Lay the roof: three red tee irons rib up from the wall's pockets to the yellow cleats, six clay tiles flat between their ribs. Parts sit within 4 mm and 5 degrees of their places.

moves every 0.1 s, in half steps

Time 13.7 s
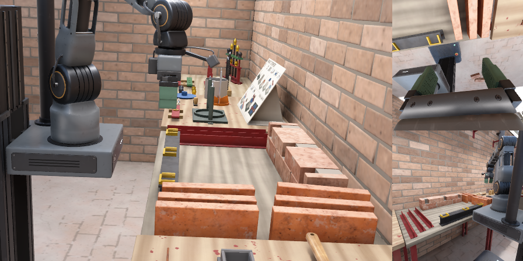C516 R487558513499600501506501400094e426483566

hold
B500500503
B500500511
B499500522
B499500534
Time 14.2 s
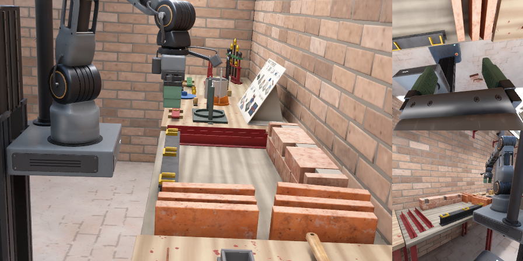C516 R490558517499600501510501401094e427483566

B498500544
R502500501 B498500552
R501500503 B498500559
B498500566
B497500572
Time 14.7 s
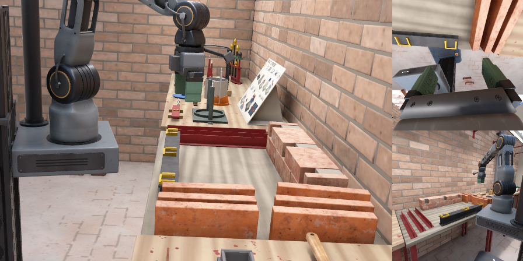C516 R499558537499600500531501405094e426483571

B497500576
B497500578
B497500580
B497500579
B497500577
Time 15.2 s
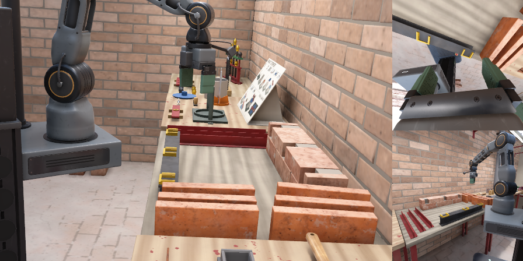C516 R503558567499600500558501418094e424483578

B498500573
B498500568
B498500562
B498500554
B498500545
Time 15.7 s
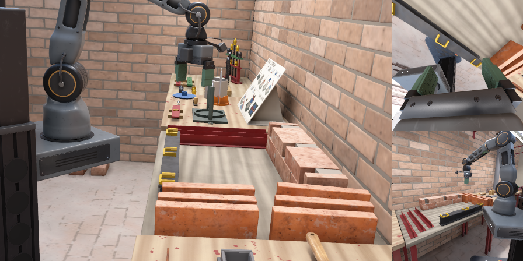C516 R501558591499600500575501434094e421483583

B498500535
R501500498 B499500525
B499500514
R501500498 B501500507
B504500511
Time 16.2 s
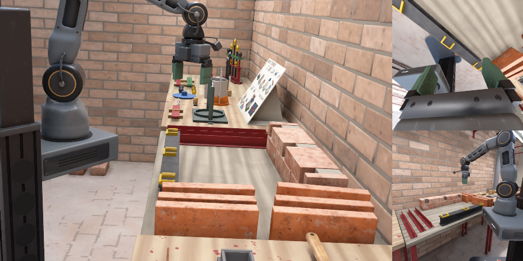C516 R499558597499600500580501440094e420483585

B509500526
R501500503 B514501543
B519501556
R500500504 B522501563
B523501568
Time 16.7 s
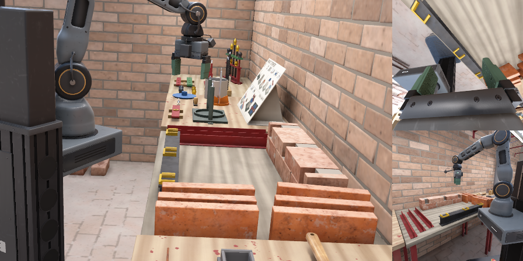C516 R497558624499600500590501456094e422483595

B523501569
B522501566
B520501558
B516501547
R499500497 B512501533
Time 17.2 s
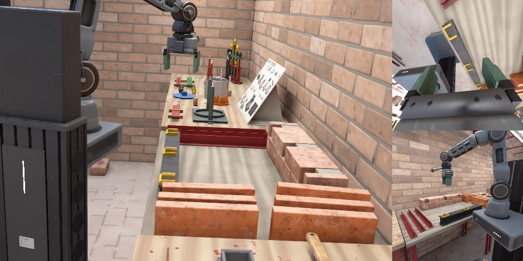C516 R489558654499600499597501477094e421483609

B506500518
R501500498
R502500496
hold
hold
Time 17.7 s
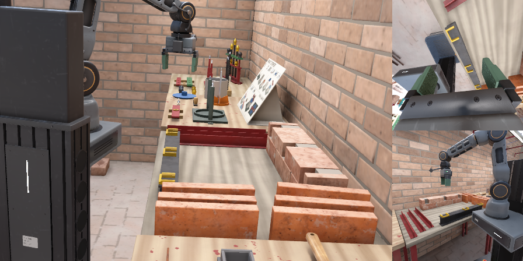C516 R488558656499600500598501478094e421483611

hold
R510508507500506500460
R522520514500514500460
R538532524500524500460
R546540530500532500500
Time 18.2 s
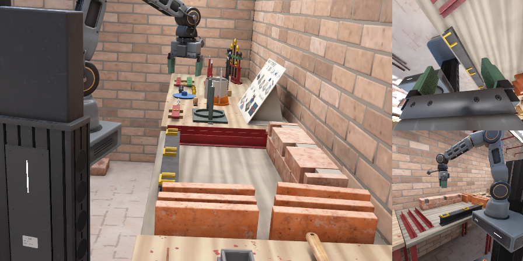C516 R494563659499600499594501465086e426484615

R552546535500536500460
R554548536501536498460
R554548536501536498460
R554548536501536498466
R554548536501536498500
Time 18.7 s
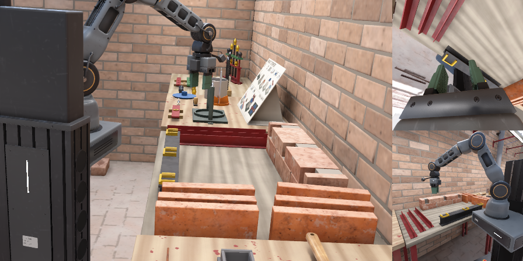C516 R508577669499600499577500436041e443492625

R554548536500536500500
R554548536502536501500
R554548536503536499500
R554546536501536498500
R554546536501536498500
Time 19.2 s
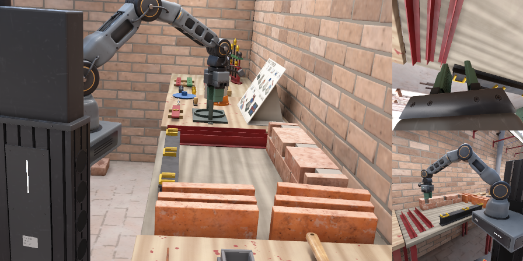C516 R523590679499600500550500414030e457505635

R554548536501536498500
R552550535501538498500
R550556534500538500500
R546566530500536500500
R538578524501532498500
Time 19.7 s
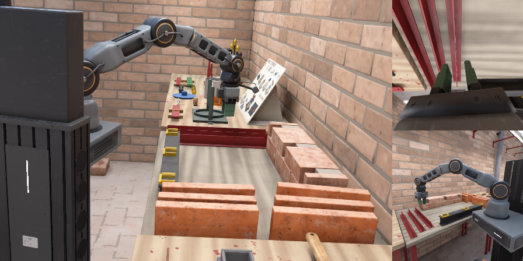C516 R537606688499600499518500402030e470526643

R526584516501528498500
R514568508501520498500
R506544505501512498500
R502522501
R500510500500502500500
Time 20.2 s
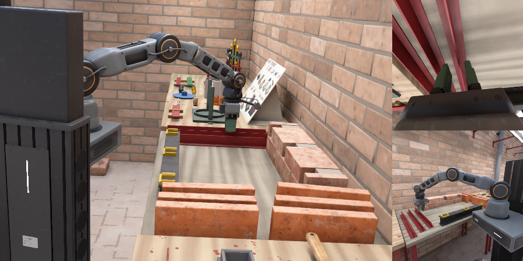C516 R539619689500600500504500400030e474539646

R500502500
hold
hold
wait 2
R496514498
R493532497502498501500
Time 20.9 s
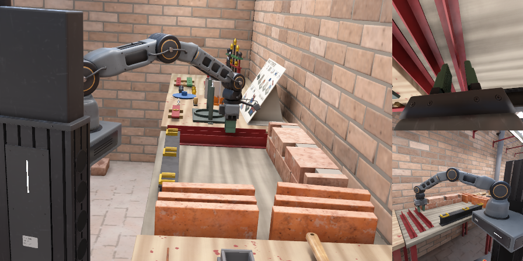C516 R539622689500600500504500400030e474539646

R493548497
R496556498
R500550500
R500536500
R500518500
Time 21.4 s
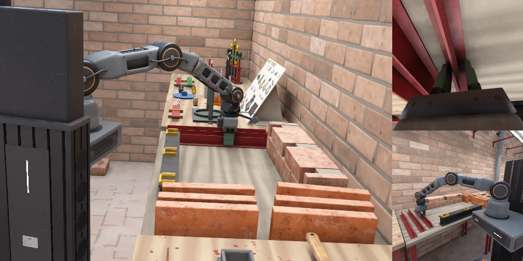C516 R538634689500600500505500400030e475546647

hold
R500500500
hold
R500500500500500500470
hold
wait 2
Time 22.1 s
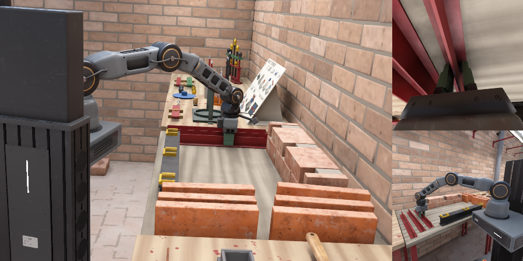C516 R538634689500600500505500400017e475546647

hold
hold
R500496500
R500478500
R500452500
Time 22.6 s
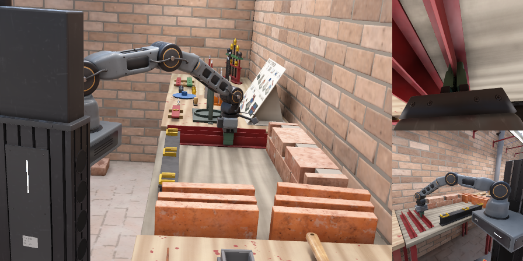C516 R538633689499600500505500400004e475545647

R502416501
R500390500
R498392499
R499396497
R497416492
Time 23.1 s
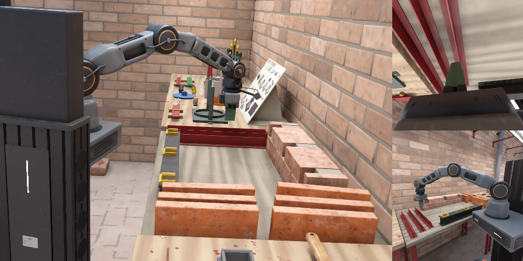C516 R538606689500600501505501400000e471530644

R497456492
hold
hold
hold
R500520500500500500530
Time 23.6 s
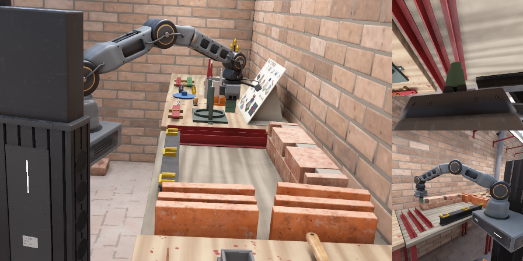C516 R538601688500600500505500400000e470527643

R501542503
R500568504
R501580507
R500570504
R501546503
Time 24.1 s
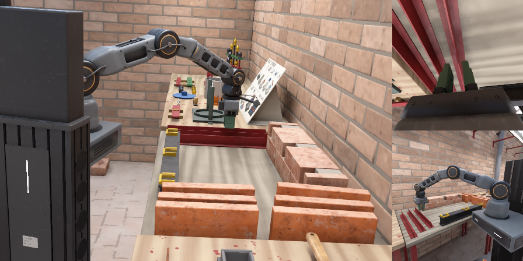C516 R538618689499600500505500400027e473536645

R501522503
R499510502
hold
hold
hold
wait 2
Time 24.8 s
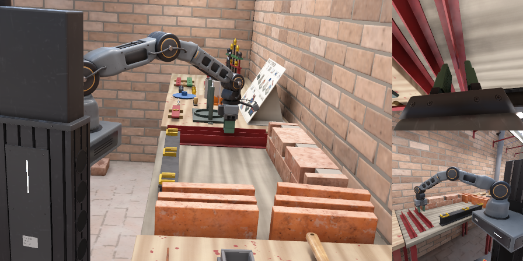C516 R538621689500600500505500400030e474538646

R503514499
R503530499
R501544498
R500548500498500499500
R500544500
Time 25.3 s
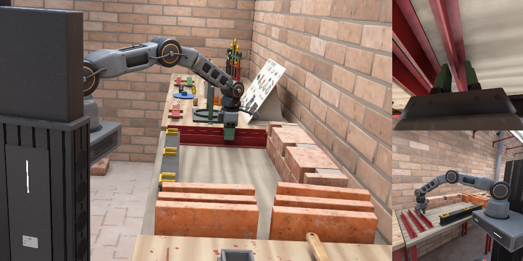C516 R538629689500600500505500400030e475543646

R500532500500500500500
R500516500
hold
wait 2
R500500500500500500470
hold
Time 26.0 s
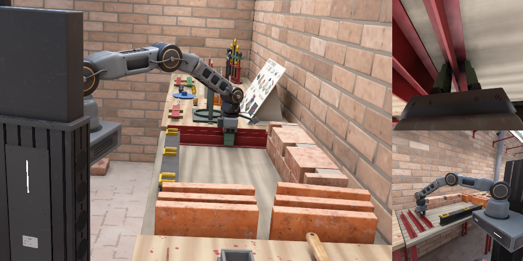C516 R538634689500600500505500400030e475547647

hold
hold
hold
hold
hold
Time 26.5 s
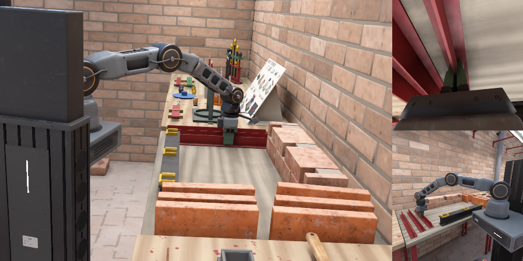C516 R538634689500600500505500400004e475547647

hold
R500488500
R500468500
R500434500
R502400501
R502380501
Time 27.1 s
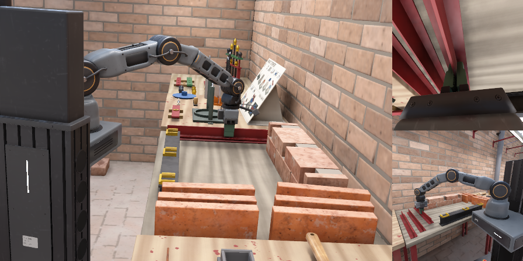C516 R538622689499600500505500400004e474539646

R500376500
R499388493
R497408483
R491438461
R483468431
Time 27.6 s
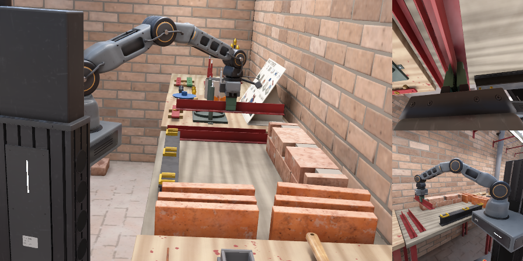C516 R537597685500600500505500400004e469523641

R478492409500502500500
R476502399
R478512418499502502500
R486518450
R493518477
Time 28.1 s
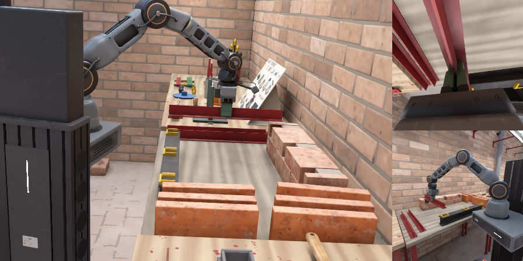C516 R532600663500600500503500400004e465510630

R498508490
hold
hold
hold
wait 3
R498500499
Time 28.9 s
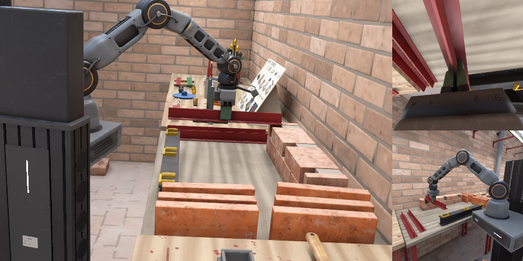C516 R532602662500600500503500400004e465510630

R498504499
R500508500
R500514500
R500526500
R502536501
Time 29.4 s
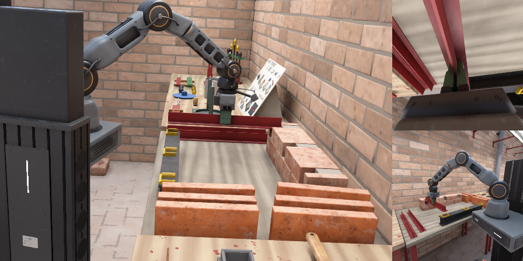C516 R532607662500600500503500400004e467513631

R502538501
R502536501
R500526500
R498514499
R498502499
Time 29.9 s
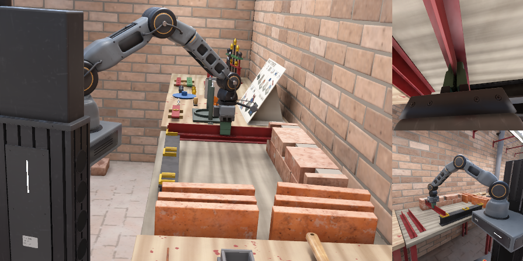C516 R533616662500600500503500400004e470518632

hold
hold
R500494500
hold
hold
hold
R500500500500500500527
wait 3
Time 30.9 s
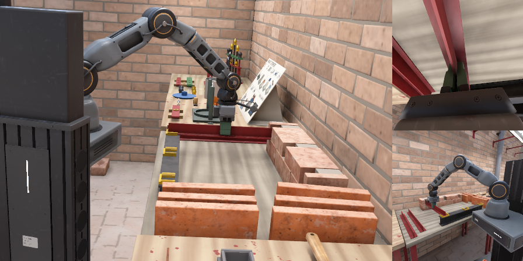C516 R533616662500600500503500400009e470518632

hold
hold
hold
hold
R498494499
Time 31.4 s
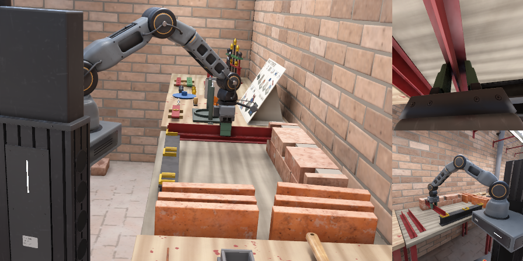C516 R533616662500600500503500400031e470518632

R498478499
R500456500
R500434504501500498500
R501424516
R503438537500500496500
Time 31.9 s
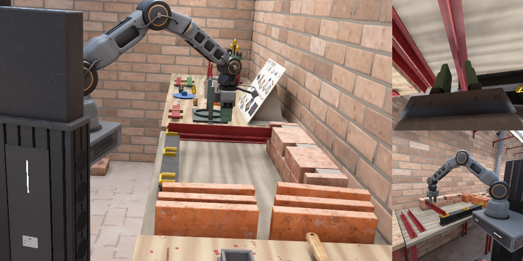C516 R533601664501600500503500400031e466512631

R506464560501500494500
R508490583501498494500
R510508595499498493500
R509516601499500493500
R508522598501500492500
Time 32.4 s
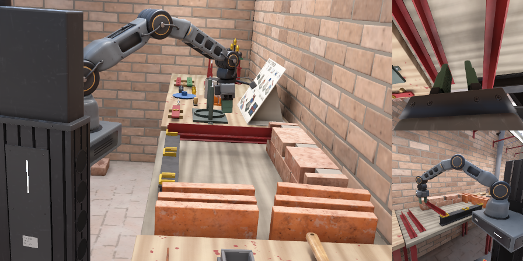C516 R535601688508600500504499400031e466519642

R511536593501498492500
R509552581501498492500
R506570560
R503572537502500496500
R503558517502500496500
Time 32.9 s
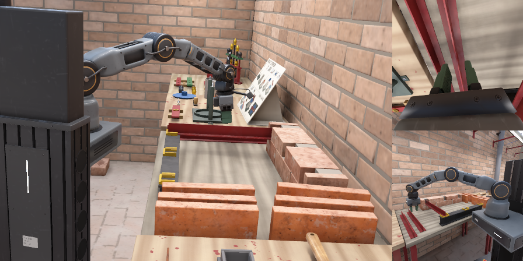C516 R537616705513599500505499400031e469539653

R502536505
R500518500
hold
R500502500
hold
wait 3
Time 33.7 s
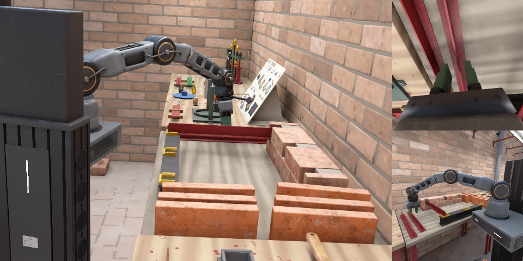C516 R537620705513599501505500400031e469542653

R500514500
R500530500
R500544500
R500550500
R500546500
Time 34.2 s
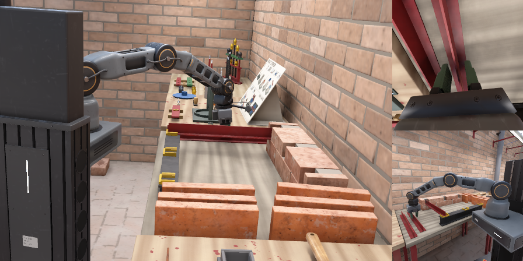C516 R537630705513599500505500400031e470548654

R500534500
R501516498
R500504500
R500500500
hold
R500500500498500499470
